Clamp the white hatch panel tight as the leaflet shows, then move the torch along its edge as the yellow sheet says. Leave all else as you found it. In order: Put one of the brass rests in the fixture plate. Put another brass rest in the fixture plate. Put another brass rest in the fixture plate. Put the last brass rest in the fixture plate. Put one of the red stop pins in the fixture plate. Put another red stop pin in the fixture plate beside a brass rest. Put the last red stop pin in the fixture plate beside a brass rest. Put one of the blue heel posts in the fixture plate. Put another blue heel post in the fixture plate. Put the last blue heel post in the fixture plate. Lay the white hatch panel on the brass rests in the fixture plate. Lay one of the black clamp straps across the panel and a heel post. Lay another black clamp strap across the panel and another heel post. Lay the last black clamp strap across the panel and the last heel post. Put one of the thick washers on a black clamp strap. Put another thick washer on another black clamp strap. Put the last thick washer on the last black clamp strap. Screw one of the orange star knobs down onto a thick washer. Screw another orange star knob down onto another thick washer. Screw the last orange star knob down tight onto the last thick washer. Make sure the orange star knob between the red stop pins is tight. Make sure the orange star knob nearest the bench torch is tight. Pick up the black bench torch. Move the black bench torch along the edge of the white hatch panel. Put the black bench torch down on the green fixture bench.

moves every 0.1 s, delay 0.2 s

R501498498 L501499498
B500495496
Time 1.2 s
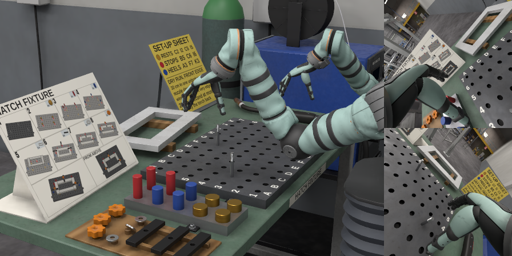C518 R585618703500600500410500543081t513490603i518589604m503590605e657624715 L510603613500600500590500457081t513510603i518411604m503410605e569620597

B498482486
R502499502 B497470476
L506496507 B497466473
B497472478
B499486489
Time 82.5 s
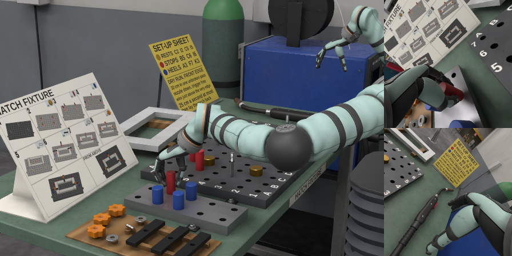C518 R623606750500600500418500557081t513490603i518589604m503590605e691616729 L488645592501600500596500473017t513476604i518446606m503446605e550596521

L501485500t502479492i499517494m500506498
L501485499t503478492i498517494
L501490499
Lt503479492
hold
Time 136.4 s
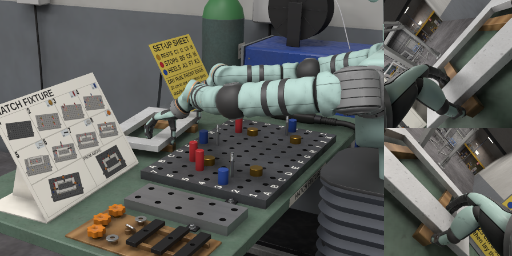C518 R498649737486599506408484536058t513504604i518574605m504575605e599602716 L477649685486599506592516464061t513498605i518423606m503425605e529595603

Rt500505500i500495500m500495500 Lt500497500i500503500m500505500
Rt500500501i500495500m500495500 Lt500497500i500502500m500505500
Ri500499500m500495500 Lt500497500i500503500m500505500
Rt500505500i500497500m500499500 Lt500497500m500500499
Rt501522497i500488499m500495499 Lt500497500i500503500m500499500
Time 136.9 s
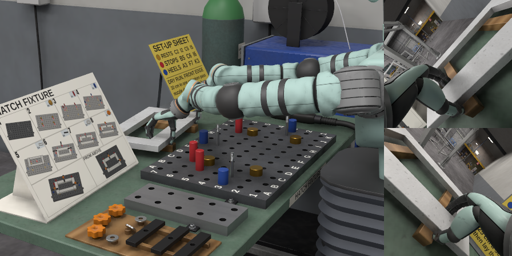C518 R498649737486599506408484536049t513508605i518569605m504569605e599602716 L477649685486599506592516464053t513494605i518426606m503431605e529595603

Rt503537490i499478496m500490498 Lt500496500i500503500
Rt504541486i499474493m500487496
Rm500486496 Lt500502500i500503500
Rt504540485i500472492m500484496 Li500503500
Lt500498500i500501500m500501500
Lt501480497i499511498m500507498
Lt503465492i499520496m500512498
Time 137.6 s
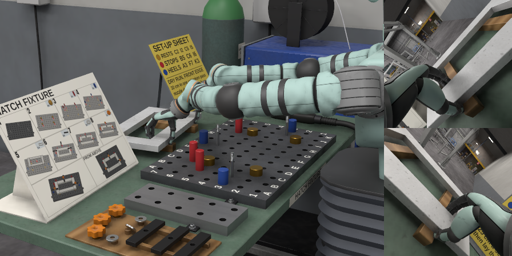C518 R498649737486599506408485536044t513511604i518568605m503568605e599602716 L477649685486599506592516464050t512493605i518431606m503430606e529595603

Lt504460487i499525493m500514496
hold
Lt504460486i500527493m501516496
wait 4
L502498499500500501500
hold
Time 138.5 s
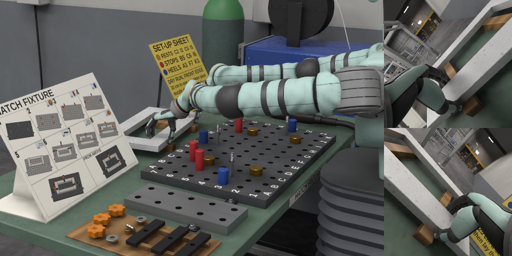C518 R498649737486599506408485536044t513511604i518567605m503568605e599602716 L477649685486599506592515464044t513489605i519433605m504432605e529595603

R502494499 L501495499
R502490499 L501490499
R502483498 L502483499
R502476498 L502477498
R503470497 L503470498
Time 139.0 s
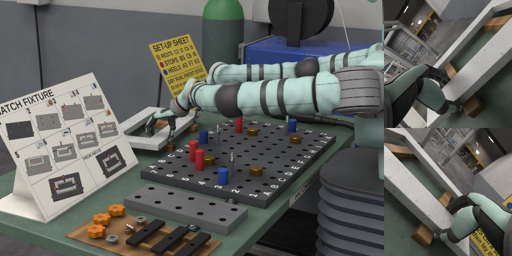C518 R498647737486599506408485536044t513511604i518567605m503568605e599602717 L477647685486599505592515464044t513489605i519432605m504432605e528594603

R504466496 L504466497
R510464493e507488512 L510465493e493483492
R518465487500500501500e514491518 L517465488e491482485
R528471480500502501500e521497520 L525471482500501501500e490487477
R535478474500503501500e525501520 L530477477501503501500e490491472
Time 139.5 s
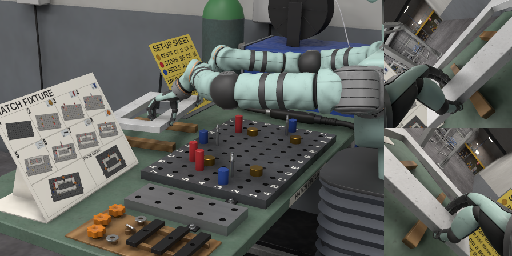C518 R499633736486599506408485536044t513511604i518567605m503568605e602597721 L479633684486599505592515464044t513489605i519432605m504432605e525587599

R540486470500503501500 L533486474500504501500e491494470
R542493468500504500500 L535492472500504500500e493496472
R542496468500504500500 L536496472500504500500e494497473
R542497469499503500500 L536498472500504500500e496498476
R542498469499503500500 L536498472500504500500e497498477
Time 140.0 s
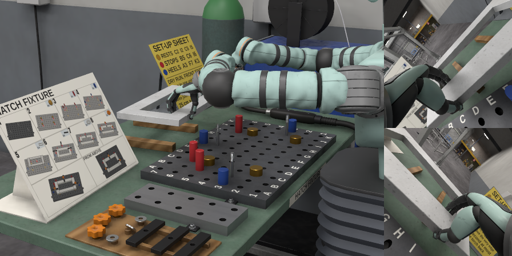C518 R520624721486599507411484542044t512511604i518567605m503568605e616597733 L496624670486599507590516459044t513489605i519432605m504432605e520581583

R542498469500503500500 L537497472500503500500e498496479
R542498469500503500500 L537498472500503500500e499497482
R540497470500503500500 L535498473500503501500e500496485
R535498474500503499500 L530498477500503500500
R528499479 L525498481500503500500
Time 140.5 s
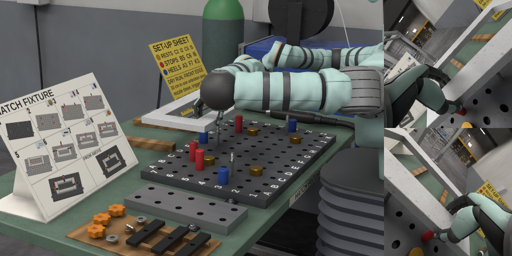C518 R543624705486599507413484547044t513511604i518567605m503568605e626598737 L516624655486599508587516453044t513489605i519432605m504432605e518579570

R520498485500501500500 L518498487
R513498490 L511498492
R507498495501501500500 L506498496
hold
hold
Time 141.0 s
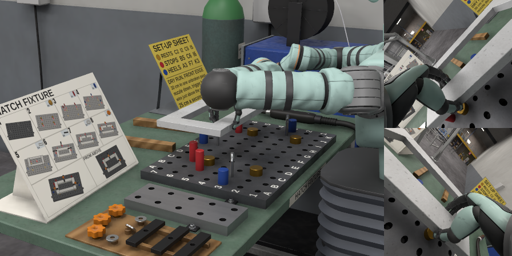C518 R554624697487599508415485550044t513511604i518567605m503568605e627597738 L525624648487599508585515450044t513489605i519432605m504432605e518578566

hold
L502497499501501502500 B493500500
B479501499
R505495496501500502500 B465502499
B455502499
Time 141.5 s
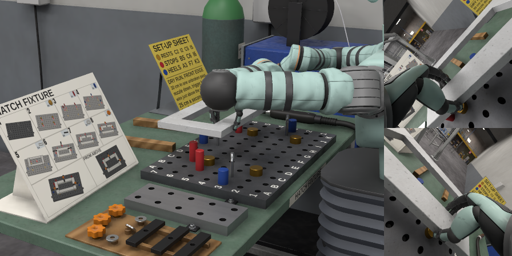C518 R555625696488599508415486550044t513511604i518567605m503568605e628597738 L526625648487599507585515450044t513489605i519432605m504432605e519578565

B450502499
R502496498 B452502499
B462501499
B477500499
hold
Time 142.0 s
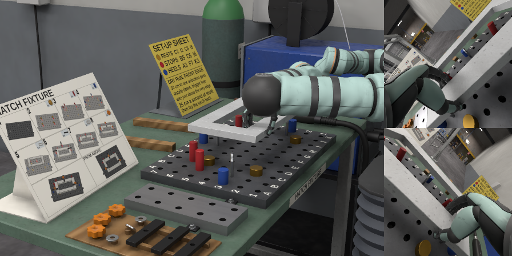C518 R577623682486599509415484551044t513511604i518567605m503568605e648596725 L548623634486599508585516449044t513489605i519432605m504432605e539577552

Lt505460485i498528492
hold
hold
hold
hold
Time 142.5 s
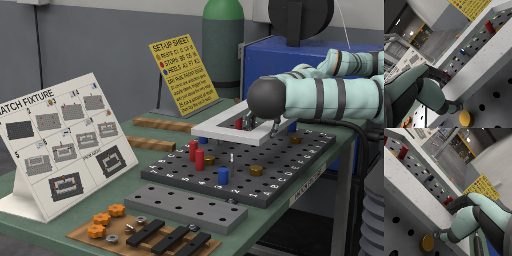C518 R579625681488599508415485551044t513511604i518567605m503568605e653597722 L550625633487599508585515449044t513489604i518432605m504432605e544578550

hold
hold
R499503500 L499503500
R500507499501500502500 L500508498501500502500
R501514498 L502514497
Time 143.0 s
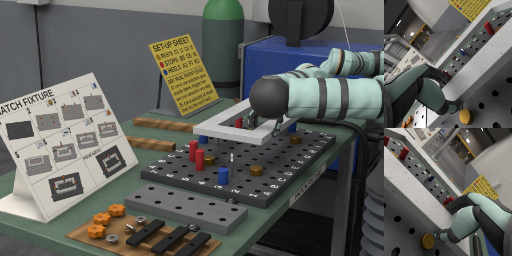C518 R580624680487599508415485551044t513511604i518567605m503568605e653597722 L551625632487599508585515449044t513489604i518432605m504432605e544578550

R501520497 L502519498502500502500
R501522498 L501522499
R501520499501499501500 L501521499
R501518499 L501518499
R502515499t505541486m501485496 L501515499
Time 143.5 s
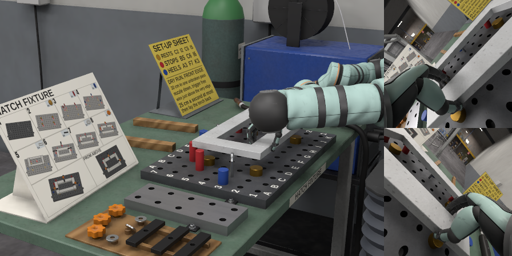C518 R580634680486599509415484551044t512511604i518567605m503568605e655604720 L551634632486599509584517449044t513489604i518432605m504432605e544585549

R502511499 L502511499
R502507499 L502507499
R501502499 L501502499
R501499498 L501499499
hold
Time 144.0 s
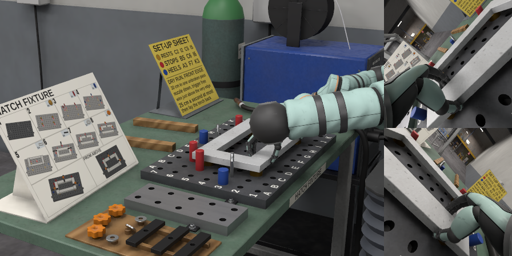C518 R580643680486599509415484550044t513511604i518567605m504568605e657609719 L551644632486599509584517449044t514489604i518432605m504432605e545592549

Lt503460486m500516495
hold
R500497499 L500497499
R499497498 L499497499
R498497497 L498498498
R498497497 L498498498
R499497498
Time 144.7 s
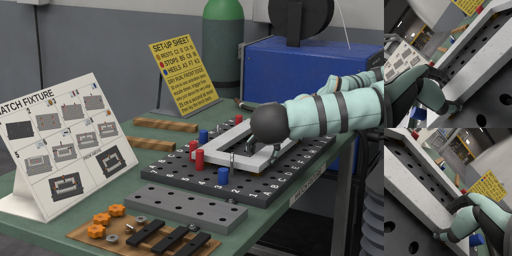C518 R579644680486599509415484550044t513511604i518567605m504568605e657610719 L550644632486599509584517449044t513489604i518432605m504432605e545592549

hold
hold
R500499499500500500500t502522496i498486498m500492499 L501499499500500500500t502478496i500514498m500508498
Rt499500500i500499500m500499500 Lt500499500i500500501m500501500
Rt500499500i500501500m500501500 Lt500501500i500499500m500499500
Rt500499500i501502500m500502500 Lt500502500i500499500m500499500
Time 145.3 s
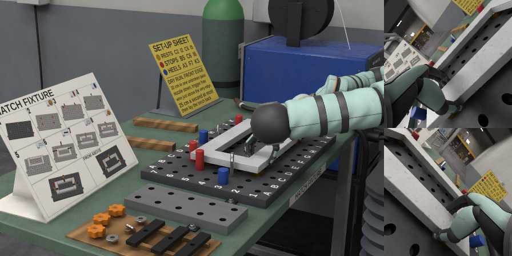C518 R578644680486599509415484550045t513511604i518567605m504568605e656610718 L550644631486599509584517449044t513489604i518432605m504432605e545592548

Rt501499500i501502500m500502500 Lt500502500i500499500m500498500
Rt501498500i500503500m500503500 Lt500502500i500498500m500498500
Rt501492499i500508500m500508500 Lt500509500i500492500m500492500
Rt500490500i499510500m500510500 Lt500509500i500489500m500490500
Rt500494500i500507500m500507500 Lt500506500i500493500m500493500
Ri500501500m500501499 Li500499500m500499500
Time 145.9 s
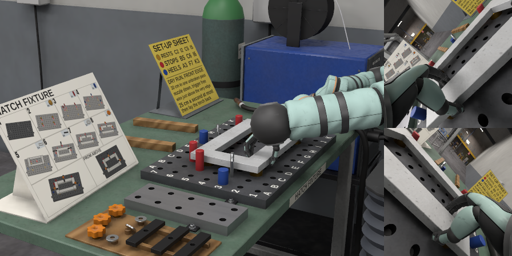C518 R578644679486599509415484550054t513506604i518572605m504572606e656610718 L550644631486599509584517449054t513494604i518428606m503427605e545592548

Rt500502500i500499500
Lt500499500
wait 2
R501495499 L500495500
R501488499 L501490500
R501477500 L501480499
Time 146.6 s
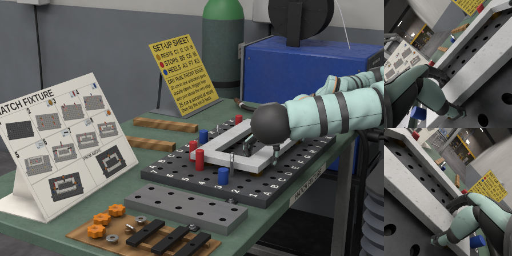C518 R578644679486599509415484550064t513501604i518578605m504577605e656610718 L550644631486599509584517449065t513499604i518422606m503422606e545592548

R501464501 L500468499e498477500
R502454502 L496460498
R503448505 L489455496
R504447511 L480457493499499499500
R505449518 L470464490499497498500
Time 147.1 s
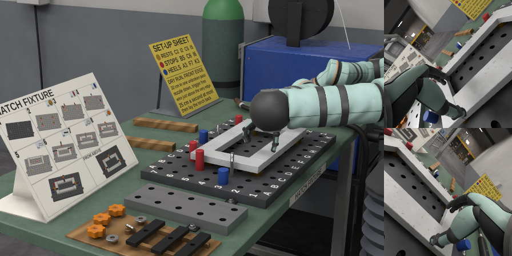C518 R578629680486599509415483550064t513501604i518578605m504577605e653602720 L549631631485599509584517449064t513499604i518422606m503422606e544583547

R506455526499501499500m499500500 L461475488499495497500
R508463537499502498500 L456485486498495497500
R511475545499502497500 L456493481498495497500
R513487550498502497500 L460497474498494497500
R517495550498502498500 L470498465498494497500
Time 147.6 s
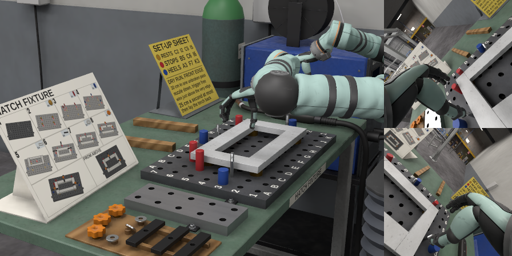C518 R581604693488599508415485551064t513501604i518578605m503577605e660584726 L531615625490599506588512454064t513499604i518422606m503422606e545572537

R522498549499502498500 L483498456499495497500
R529498545499502498500e539499501 L494499451499495497500
R536498540499502497500 L501500449498494496500
R541499535499502497500 L504503452498495496500
R546499530498502497500 L504507458498496497500
